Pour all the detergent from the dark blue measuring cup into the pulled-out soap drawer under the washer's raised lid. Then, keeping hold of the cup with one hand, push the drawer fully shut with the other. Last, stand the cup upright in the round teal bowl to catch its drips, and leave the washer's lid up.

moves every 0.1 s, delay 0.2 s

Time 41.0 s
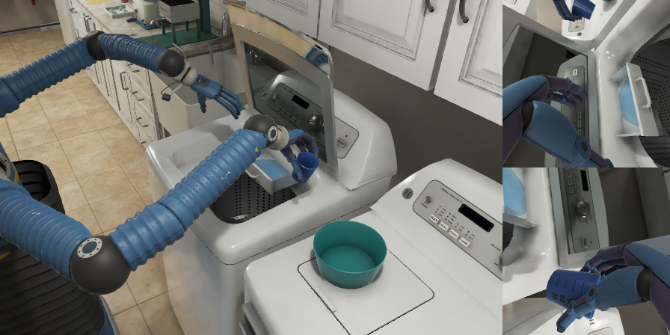C535 R539687511551586496536483592066t515499643i523580643m506581643r490580639e423667404 L472689597534588532415514551116t515527639i523389642m506389642r489388637e348657679

R519497451493504494500 L510534480508517497500e514518489
R519498451493504493500 L510538480507516498500e515522488
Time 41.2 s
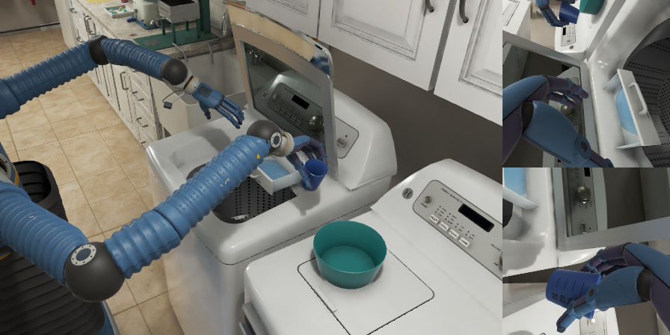C535 R543686501555583490538486591066t515499643i523580643m506581643r490580639e421669401 L475694593540586532423512563116t515527639i523389642m506389642r489388637e350661678

R519501451493504493500 L510543481506515498500e515526488
R519500452494504493500 L510542481506513498500e515524486
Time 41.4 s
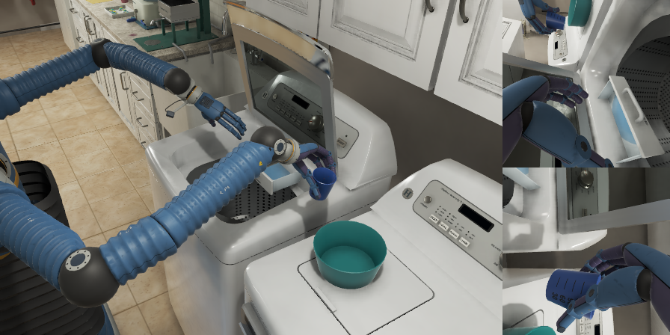C535 R548685490558580485540488591066t515499643i523580643m506581643r490580639e419670399 L478701588546583532432510572116t515527639i523389642m506389642r489388637e352664676

R519499451494504493500 L509544483505511498500e514524486
R518499453493504493500 L508542484504510498500
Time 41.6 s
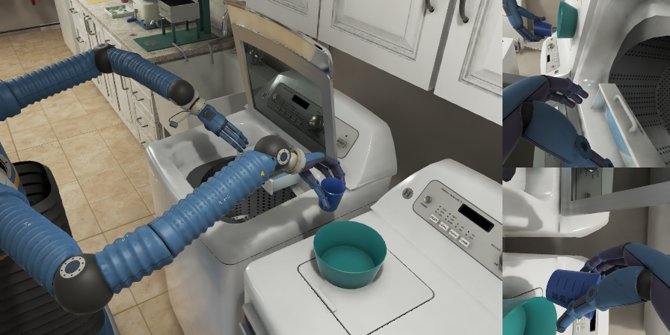C535 R551686482560577480541490590066t515499643i523580643m506581643r490580639e417671396 L480708585549582531438507578116t515527639i523389642m506389642r489388637e355668674

R517501457494504494500 L507542485504509498500
R513500466495503496500 L506533488503508499500
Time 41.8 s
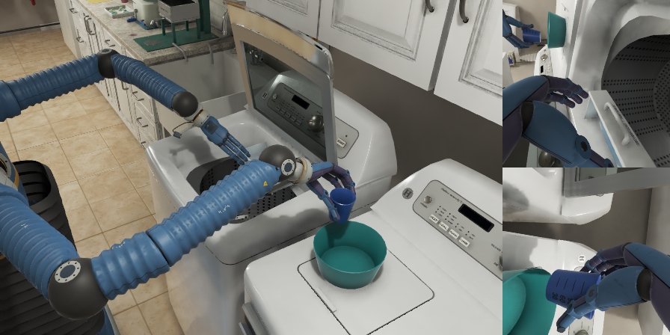C535 R557686469564572474544492589066t515499643i523580643m506581643r490580639e415672394 L484719580554579530447504585116t515527639i523389642m506389642r489388637e357673672

R508499477497502497500 L504522492502506499500
R503497489498501498500 L501510496
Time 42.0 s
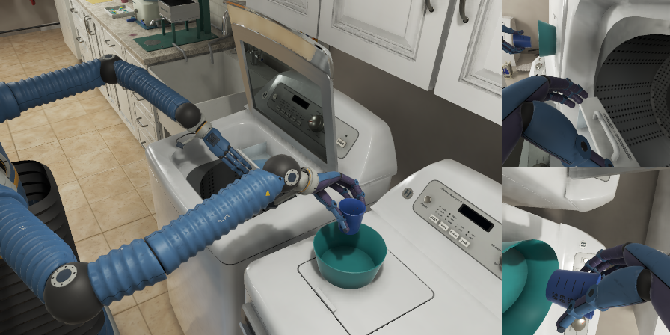C535 R562686459566568469546495588066t515499643i523580643m506581643r490580639e414673393 L485729577556578529453502588116t515527639i523389642m506389642r489388637e359678670

hold
hold
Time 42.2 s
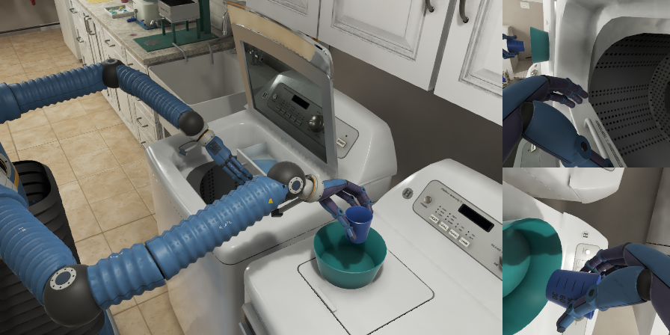C535 R564687453567566467548496588066t515499643i523580643m506581643r490580639e413673392 L487734575558577527457500590116t515527639i523389642m506389642r489388637e360681668

hold
hold
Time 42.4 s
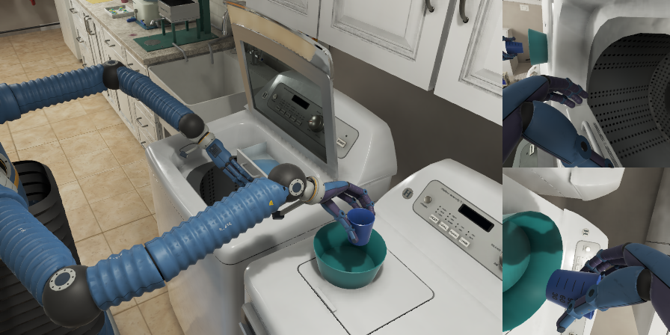C535 R564686452568565466548496588066t515499643i523580643m506581643r490580639e413674392 L487735574558577527458500591116t515527639i523389642m506389642r489388637e361682668

R499498500
hold
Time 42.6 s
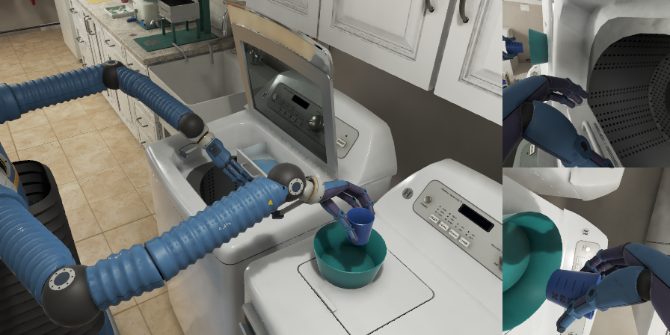C535 R564686452568565466548496588066t515499643i523580643m506581643r490580639e413674392 L487735574558577527458500591116t515527639i523389642m506389642r489388637e361682668

L498497501
L497496501
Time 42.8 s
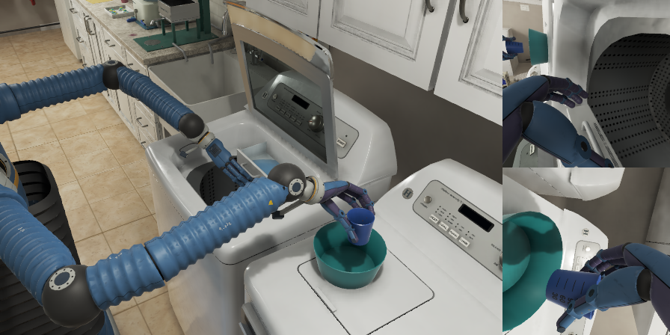C535 R564687452568565466548496588066t515499643i523580643m506581643r490580639e413674392 L487735574558577527458500591116t515527639i523389642m506389642r489388637e361682668

hold
hold
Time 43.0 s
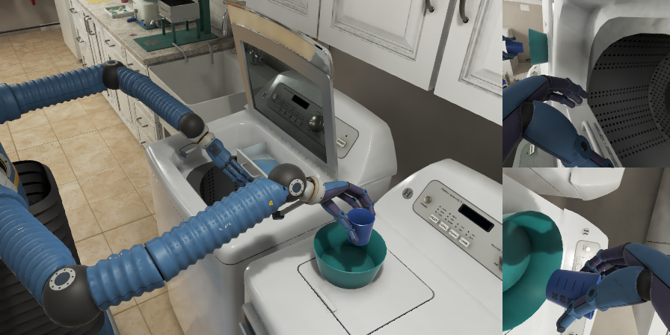C535 R564687452568565466548496588066t515499643i523580643m506581643r490580639e413674392 L487735574558577527458500591116t515527639i523389642m506389642r489388637e361682668

hold
L499498500
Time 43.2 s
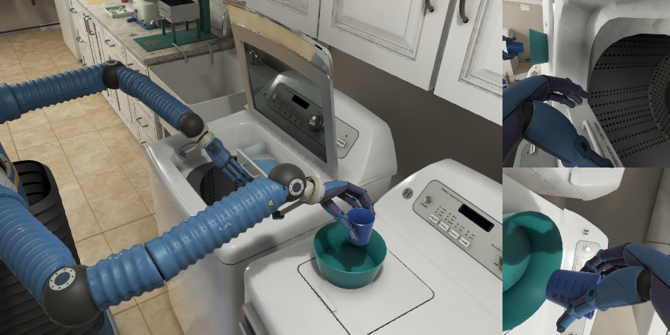C535 R564687452568565466548496588066t515499643i523580643m506581643r490580639e413674392 L487735575558577527458500591116t515527639i523389642m506389642r489388637e360681668

hold
Rt499516502m501493498r499496499
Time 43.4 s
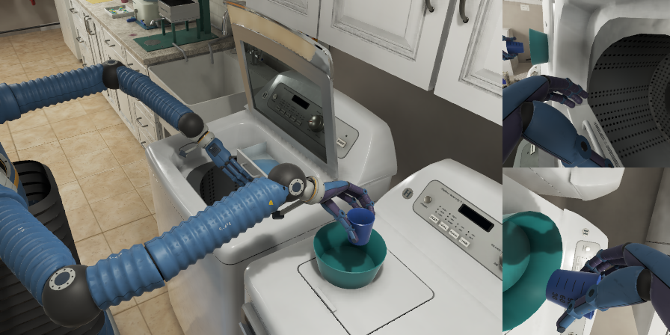C535 R564686452568565466548496588066t515499643i523580643m506581643r490580639e413674392 L487735575558577527458500591116t515527639i523389642m506389642r489388637e360681668

R498497501
hold
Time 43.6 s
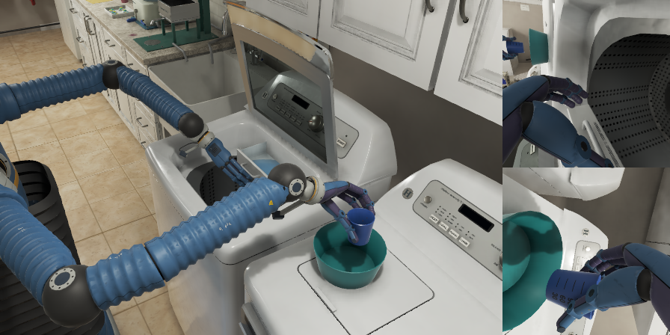C535 R564687452568565466548496588066t515499643i523580643m506581643r490580639e413674392 L487735575558577527458500591116t515527639i523389642m506389642r489388637e360681668

hold
hold
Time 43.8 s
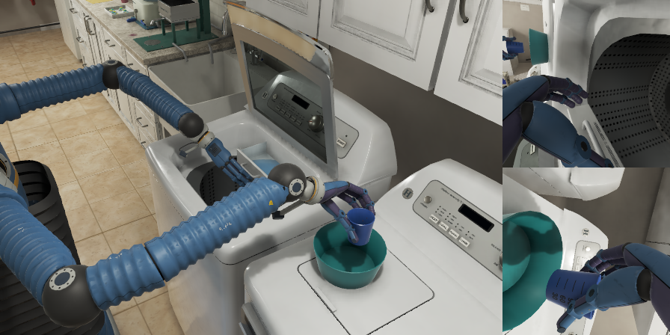C535 R564687452568565466548496588066t515499643i523580643m506581643r489580638e413674392 L487735575558577527458500591116t515527639i523389642m506389642r489388637e360681668

hold
hold
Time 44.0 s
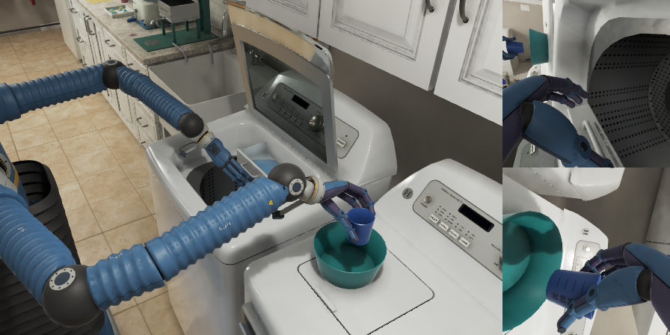C535 R564686452568565466548496588066t515499643i523580643m506581643r489580638e413674392 L487735575558577527458500591116t515527639i523389642m506389642r489388637e360681668

L500499501
L505501504
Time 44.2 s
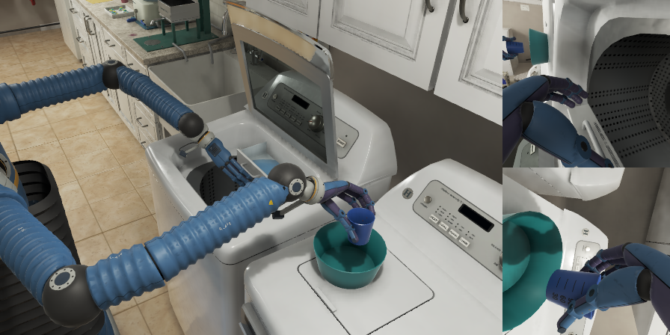C535 R564686452568565466548496588066t515499643i523580643m506581643r489580638e413674392 L487735575558577527458500591116t515527639i523389642m506389642r489388637e360681668

L512504508e507502491
L517506511e508502489
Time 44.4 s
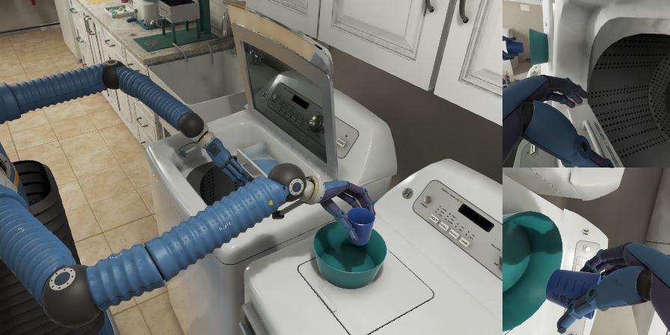C535 R564686452568565466548496588066t515499643i523580643m506581643r489580638e413674392 L487735575558577527458500591116t515527639i523389642m506389642r489388637e360681668

L519507512
L521504512
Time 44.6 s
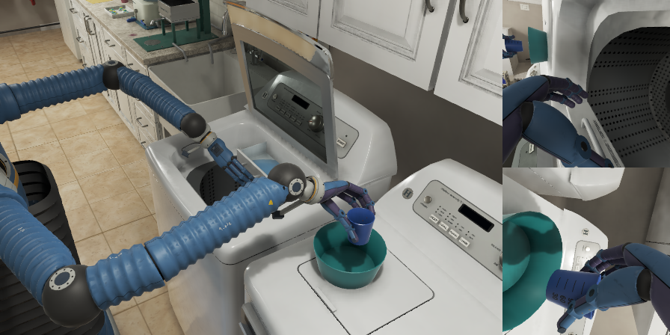C535 R564686452568565466548496588066t515499643i523580643m506581643r489580638e413674392 L489736576558577527458500591116t515527639i523389642m506389642r489388637e361682668

L521503514
L522500515
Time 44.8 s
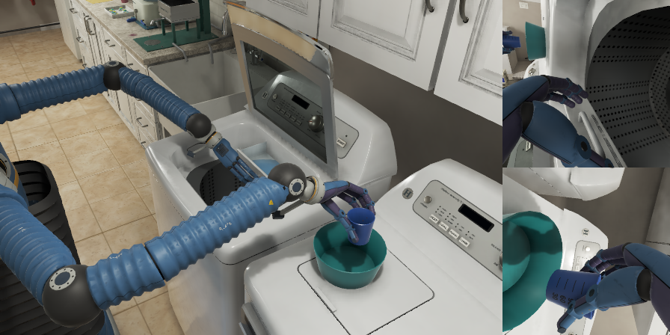C535 R565686452568565466548496588066t515499643i523580643m506581643r489580638e413673392 L494738579558577527458500591116t515527639i523389642m506389642r489388637e362682666

L523499515
L523498514
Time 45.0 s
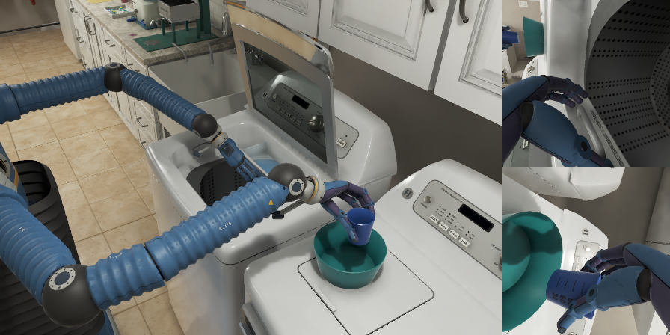C535 R564687452568565466548496588066t515499643i523580643m506581643r489580638e413673392 L499739581558577527458500591116t515527639i523389642m506389642r490388637e363683664

L523498515e511504483
L523498516
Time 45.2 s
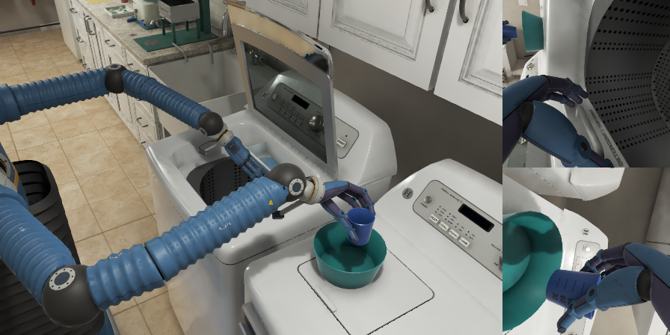C535 R564686452568565466548496588066t515499643i523580643m506581643r489580638e413673392 L504739585558577527458500591116t515527639i523389642m506389642r490388637e365684663

L523497515
L520498513
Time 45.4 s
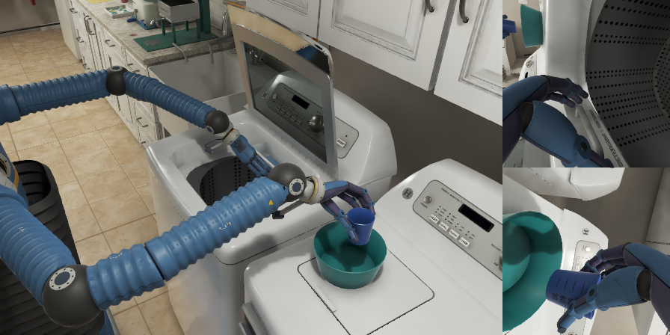C535 R564687452568565466548496588066t515499643i523580643m506581643r489580638e413673392 L509739588558577527458500591116t515527639i523389642m506389642r490388637e366684660

Rt501516503m500493498r501496499 L518497512r499501500
L514498509
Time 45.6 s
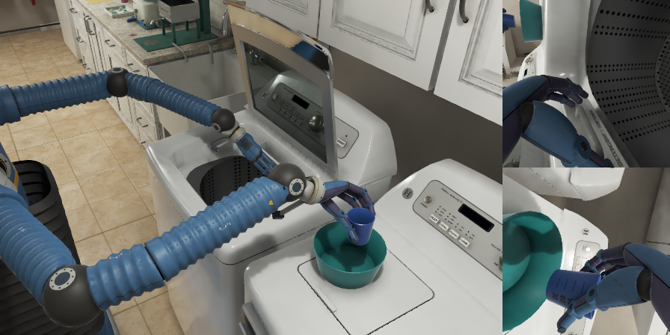C535 R564686452568565466548496588066t515499643i523580643m506581643r489580638e413673392 L514739591558577527458500591116t515527639i523389642m506389642r490388637e368685657

L511498508
L509498507r499501501
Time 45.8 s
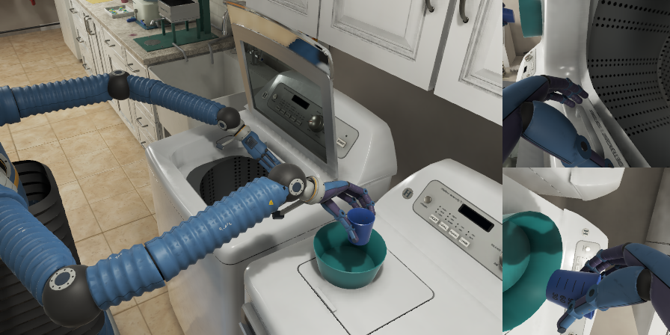C535 R564686452568565466548496588066t515499643i523580643m506581643r489580638e413673392 L518739593558577527458500591116t515527639i523389642m506389642r490388637e369687655

L508498506
hold
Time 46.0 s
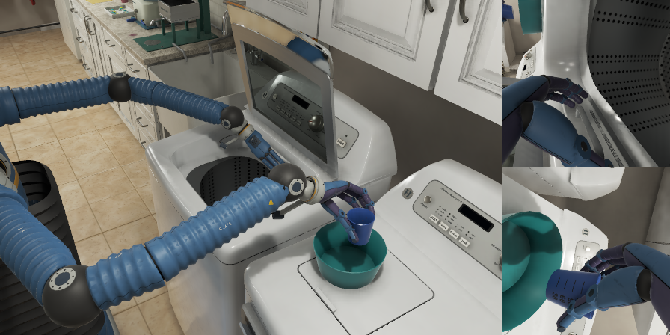C535 R564686452568565466548496588065t515500644i523581643m506581643r490580638e413673392 L520739594558577527458500591116t515527639i523389642m506389642r490388637e370688653

hold
Lr498500500
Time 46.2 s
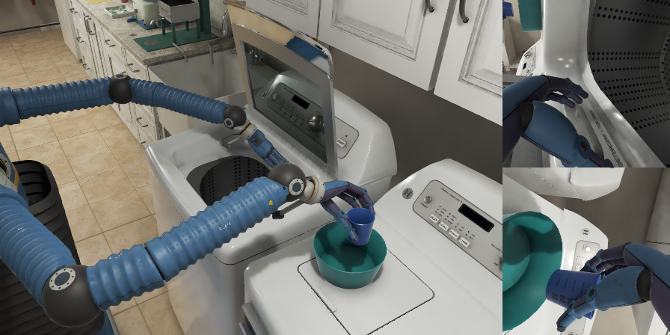C535 R564686452568565466548496588065t515500644i523581643m506581643r490580638e413673392 L523739596558577527458500591116t515527639i523389642m506389642r489388638e371689652

hold
hold
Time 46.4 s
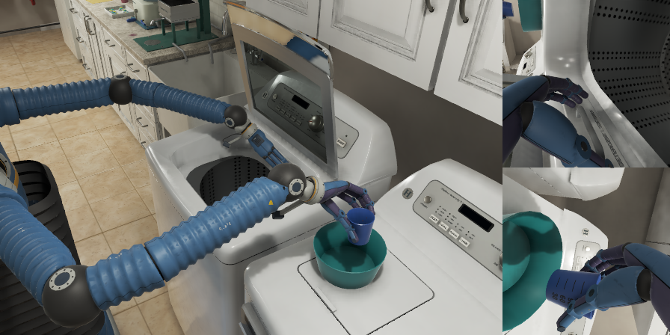C535 R564686452568565466548496588065t515500644i523581643m506581643r490580638e413673392 L523739596559577527458500591116t515527639i523389642m506389642r490389638e371690651

hold
hold
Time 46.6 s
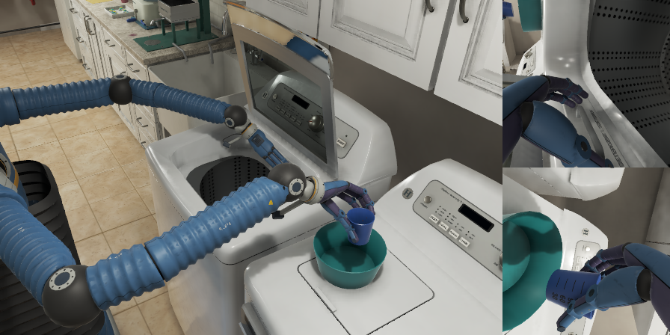C535 R564686452568565466548496588065t515500644i523581643m506581643r490580638e413673392 L523739596559577527458500591116t515527639i523389642m506389642r490389638e371690651

R498506500501500500500 L491494497r497500500e503494498
R497516500502500500500 L482490491
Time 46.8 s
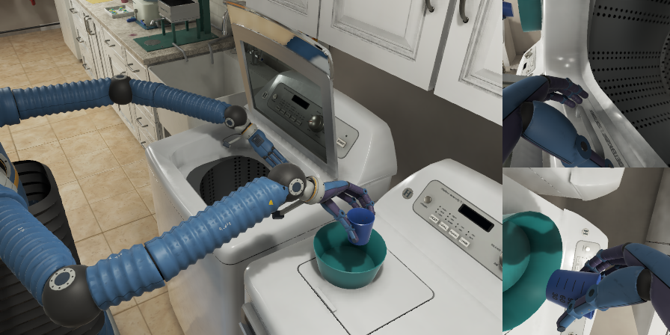C535 R564686452568565466548496588065t515500644i523581643m506581643r490580638e413673392 L523739596559577527458500591116t515527639i523389642m506389642r490389637e371690651

R496526499503500500500 L471483484r500499500
R496532498503500500500 L463478478r502500500
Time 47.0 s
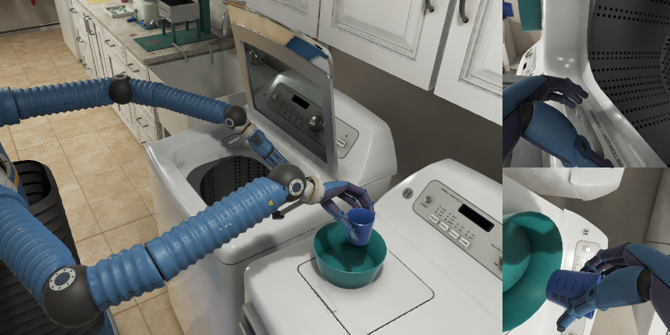C535 R564688452568566466548496588065t515500644i523581643m506581643r490580638e413674392 L522739596558577527458500591116t515527639i523389642m506389642r489389638e371688652

R497535498503500501500 L462468479r502500500e492474513
R498533500 L465461480
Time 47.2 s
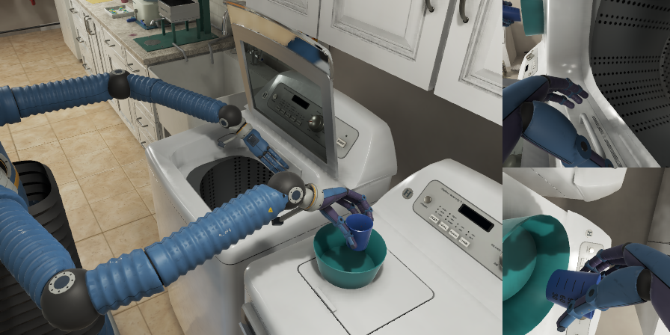C535 R564693452567566468548494588065t515500644i523581643m506581643r490580638e412676390 L517736592559576527458500591116t515527639i523389642m506389642r488388638e369685656

R499527501e502503501 L471453484
R499521501e503501502 L474451487
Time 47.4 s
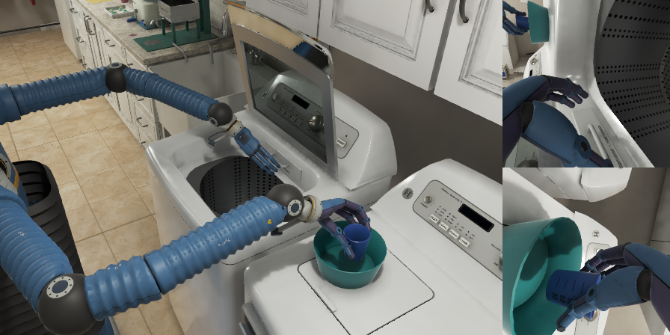C535 R564701452567568469548492587065t515500644i523581643m506581643r490580638e411677389 L509730588559576527458500591116t515527639i523389642m506389642r489388638e366679660

R499513501e503501502 L477450487
R499511501e504502503 L478455488
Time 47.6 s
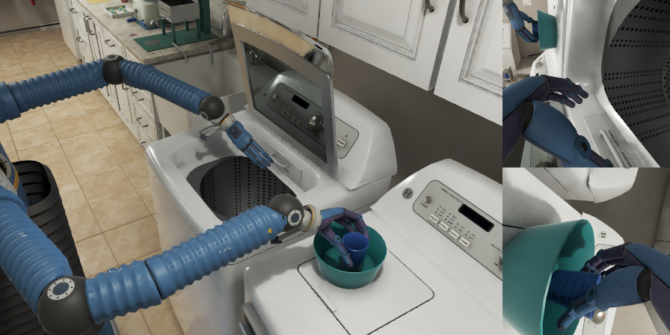C535 R564708452567568469548492587065t515500644i523581643m506581643r490580638e411678389 L503721584559576527458500591116t515527639i523389642m506389642r490388638e364672663

R499508501e504502503 L483465491
R499506501 L488473494
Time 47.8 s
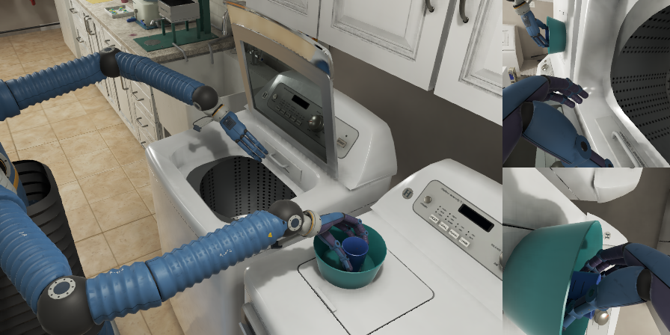C535 R564711452567568469548492587065t515500644i523581643m506581643r490580638e411678389 L499711581559576527458501591116t515527639i523389642m506389642r490388638e362666664

L493487497
hold
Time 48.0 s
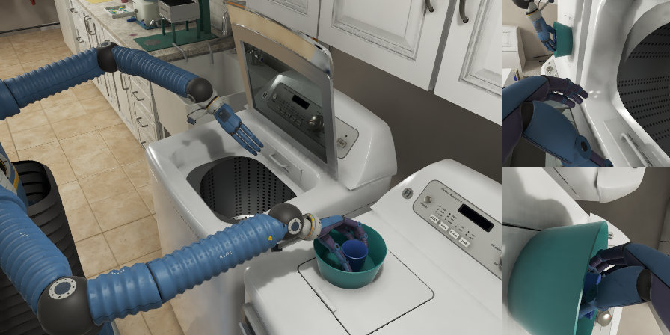C535 R564713452567568470548492587065t515500644i523581643m506581643r490580638e411679389 L496705580559576527458501591116t515527639i523389642m506389642r490388638e361661665

L498498501
hold
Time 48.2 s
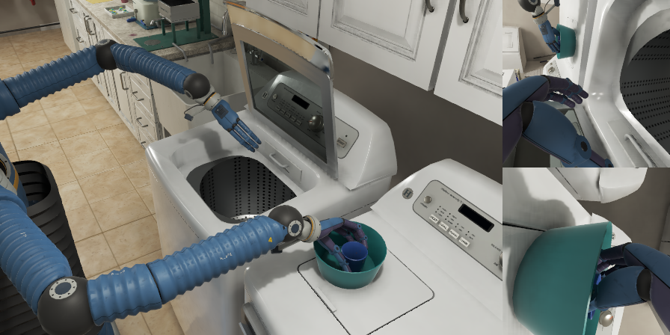C535 R564715452567568470548492587065t515500644i523580643m506581643r490580638e411679389 L494700578559576527458500591116t515527639i523389642m506389642r490388638e360659665

hold
hold
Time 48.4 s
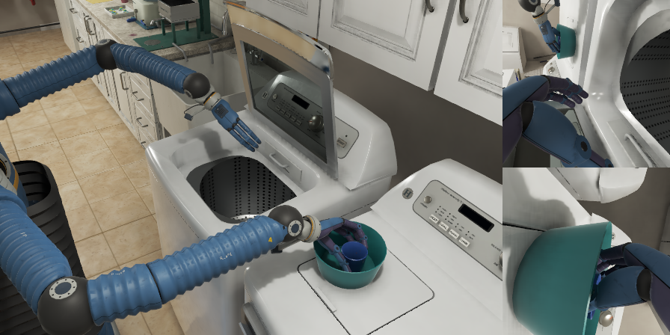C535 R564715452567568470548492587065t515500644i523580643m506581643r490580638e411679389 L494700578558577527458500591116t515527639i523389642m506389642r490388638e360660665

Rt500508501i499494499m500496499r500498500
R498498501t500499500i500499500m500499500r500499500
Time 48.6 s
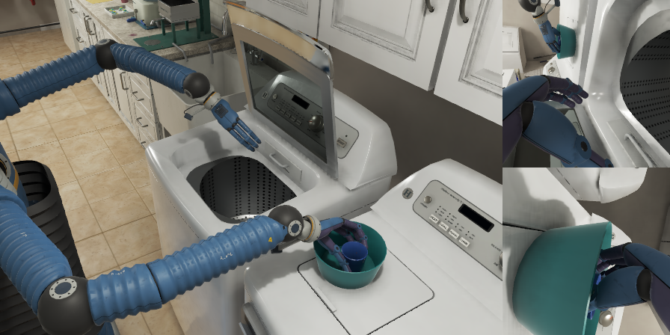C535 R564715452567568470548492587065t515500644i523581643m506581643r490580638e411679389 L494700578558577527458500591116t515527639i523389642m506389642r490388638e360659665

Ri500501500m500501500r500501500
hold
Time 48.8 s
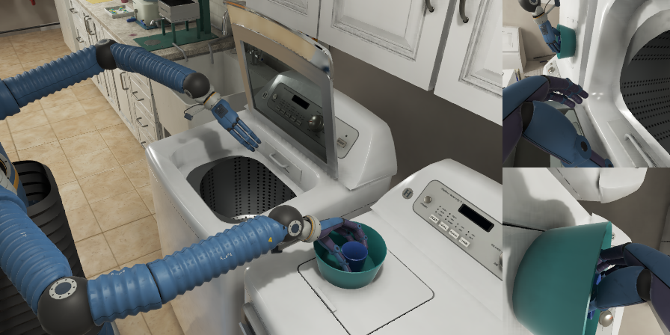C535 R564715452567568470548492587066t515500643i523581643m506581643r490580638e411679389 L494700578558577527458500591116t515527639i523389642m506389642r490388638e360659665

Rt500501500i500501500m500501500r500502500
Rt501500500i500501500m500501500
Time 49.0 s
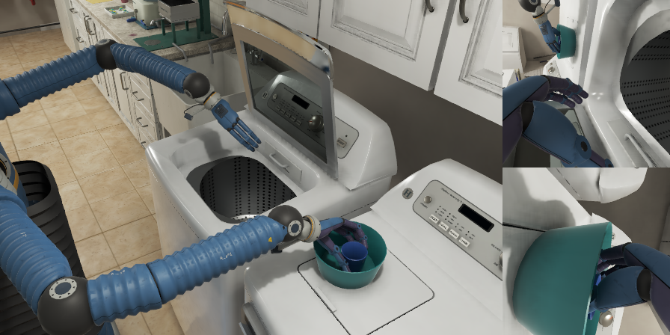C535 R564715452567568470548492587069t515497643i523581643m506581643r490580638e411679389 L494700578558577527458500591116t515527639i523389642m506389642r490388638e360659665

R497492501t500493499i500509499m500509499r500508500
R495483502t499488500i500511499m500511499r500510499
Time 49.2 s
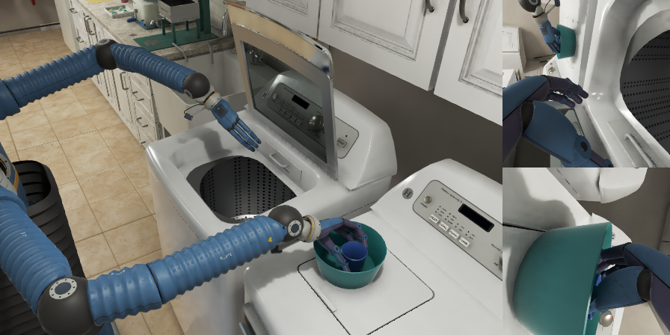C535 R564715452567568470548492587070t515497643i523582643m506583643r490582638e411679389 L494700578558577527458500591116t515527639i523389642m506389642r490388638e360659665

R492471504t499492500i500507499m500507499
R490462506t500498498i500501499m500501499r500503499 L498498500
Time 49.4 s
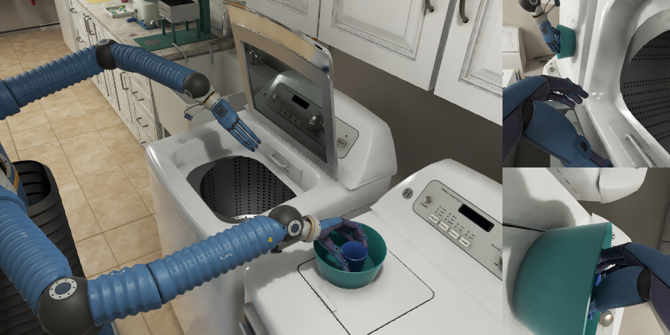C535 R564714452567568470548492587074t516496643i523585643m506585643r490584638e411679389 L494700578558577527458500591116t515527639i523389642m506389642r490388638e360659665

R485457508t500503498
R479457511t500505499i500499500m500499500
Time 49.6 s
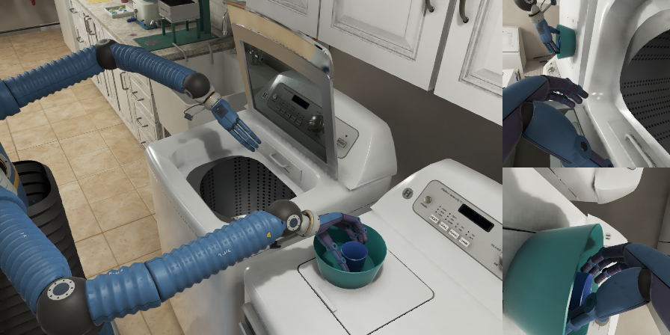C535 R563709453567568470548492587089t515488643i523593642m506593642r489591638e410678389 L494700578558577527458500591116t515527639i523389642m506389642r490388638e360659665

R474457514t500499502i500505500m500505500r500505500
R470459517t500495501i500508500m500508500r500509500
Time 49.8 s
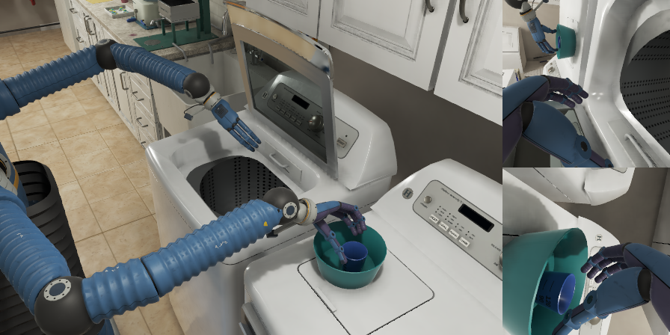C535 R560701454567568470548492587088t515489642i523591642m506592642r489592637e410677388 L494700578558577527458500591116t515527639i523389642m506389642r490388638e360659665

R471464516t500491499i500509500m500509500r500509500
R476473513t500491497
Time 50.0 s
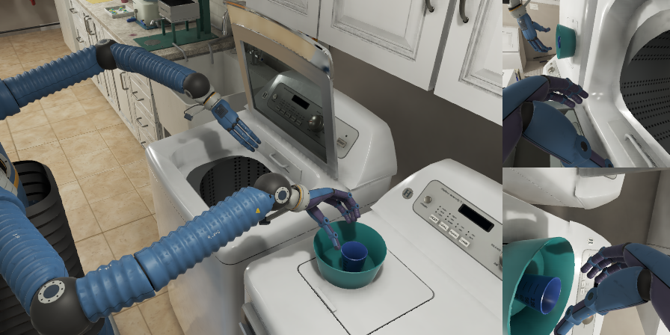C535 R555692457567568470548492587086t515491642i523592642m506592642r489593637e408677387 L494700578558577527458500591116t515527639i523389642m506389642r490388638e360659665

R485484508t500494498
R493492503t500498499
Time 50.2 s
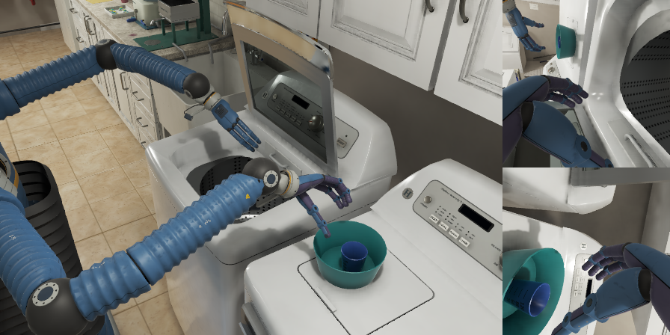C535 R550687460567568470548492588095t515487643i523598642m506598642r489599637e407676386 L494700578558577527458500591116t515527639i523389642m506389642r490388638e360659665

hold
hold
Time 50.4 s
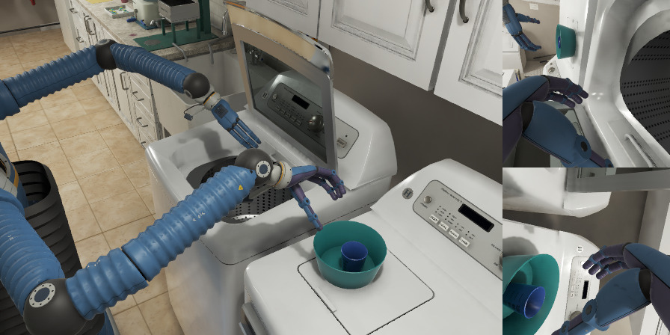C535 R546682462567568470548492587104t515482642i523601642m506601642r489602637e407676385 L494700578558577527458500591116t515527639i523389642m506389642r490388638e360660665

hold
hold
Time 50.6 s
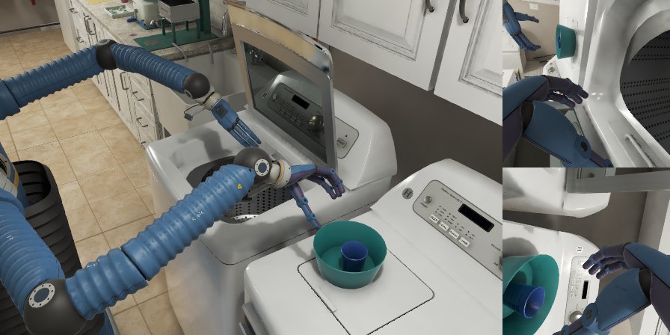C535 R545681462567568470548492587105t515481641i523601642m506601642r489602637e407676385 L494700578558577527458500591116t515527639i523389642m506389642r490388638e360660665

hold
hold
